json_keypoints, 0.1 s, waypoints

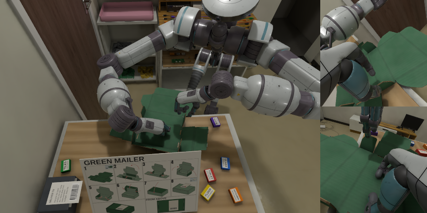R 675 -131 14, -27 -7 -96, -26 96 1, 28, tips 23 24 132, 25 91 135, 9 55 93. L 573 -21 102, 8 2 -100, -19 98 0, 16, tips 21 -32 153, 23 -84 155, 9 -54 93. Base. Camera 1091 73 818, -56 -24 -79, -40 91 1
{"right": {"points": [707.9, -122.7, 128.6, 681.2, -154.1, 13.4, 668.6, -107.9, 13.6], "thumb": [23.3, 24.4, 132.4], "index": [24.6, 90.9, 134.7], "middle": [8.7, 54.5, 92.6]}, "left": {"points": [562.9, -22.9, 221.8, 569.4, -3.0, 102.3, 576.2, -38.6, 102.2], "thumb": [21.5, -32.2, 153.3], "index": [22.7, -83.6, 154.6], "middle": [8.6, -54.2, 93.1]}, "base": [0.0, 0.0, 0.000]}

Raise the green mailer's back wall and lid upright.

{"right": {"points": [709.3, -121.7, 113.9, 682.6, -158.3, -0.7, 667.5, -104.0, -0.7], "thumb": [20.7, 20.8, 132.7], "index": [21.6, 100.7, 138.9], "middle": [8.7, 54.5, 92.7]}, "left": {"points": [563.5, -22.6, 191.9, 570.2, -7.5, 72.2, 575.4, -34.1, 72.2], "thumb": [21.5, -40.6, 152.3], "index": [23.7, -77.5, 153.6], "middle": [8.6, -54.2, 90.1]}, "base": [0.1, -0.4, 0.001]}
